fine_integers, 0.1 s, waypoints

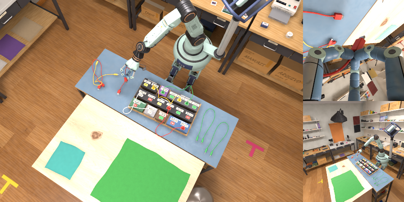R 501 -268 177, 66 -18 -72, 74 9 66, 2, tips 0 -8 133, 9 5 129, -6 7 133. Base. Camera 1087 271 1626, -34 -18 -92, -52 85 2
50079,-26811,17679,17045,17379,4715,183,0,-804,13321,857,495,12935,-576,668,13338,0,0,0

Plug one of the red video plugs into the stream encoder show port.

53215,-22419,18905,15079,18160,1499,0,0,-228,12956,702,422,12807,204,-47,12720,-6,-29,1
